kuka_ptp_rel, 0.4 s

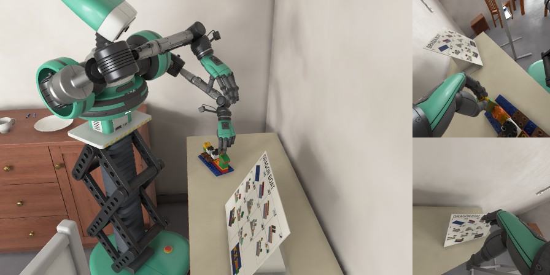R joints 119 4 -91 94 -100 93 -85, 413 122 1218, -1 0 -100, 99 -11 -1, 96, tips 15 -12 123, 21 106 124, 4 106 125, -13 107 122, -28 104 102. L joints -41 57 16 112 91 -48 -58, 291 331 837, -2 -7 -100, -63 78 -4, 6, tips 15 -35 124, 24 -56 126, 6 -57 125, -10 -43 56, -22 -42 51. Torso joints 351. Base. Camera 979 -854 1700, -47 73 -50, 85 53 -2

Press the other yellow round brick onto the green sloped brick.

R: PTP_REL {A1 -0.01, A2 0.08, A3 0.00, A4 0.11, A5 -0.01, A6 -0.01, A7 0.04}
L: PTP_REL {A1 -0.47, A2 0.06, A3 0.71, A4 0.53, A5 -0.05, A6 -0.24, A7 0.41}
L: GRIP(0.0)
